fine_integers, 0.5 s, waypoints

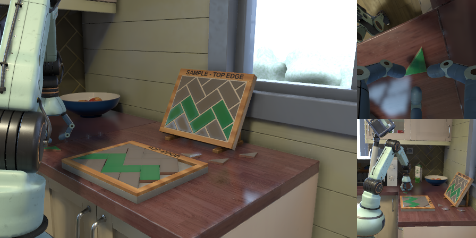R 244 394 34, 0 -1 -100, 79 61 0, 37, tips 0 -27 133, 23 13 133, -23 13 133. Base. Camera -265 -651 359, 71 66 -22, 68 -73 1
24400,39406,3404,13835,28172,-99,3684,0,-2667,13252,2317,1312,13298,-2268,1266,13298,0,0,0

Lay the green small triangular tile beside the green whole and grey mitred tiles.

24333,39697,410,14275,28061,-21,3695,0,-2661,13253,2358,1287,13292,-2274,1278,13291,0,10,0
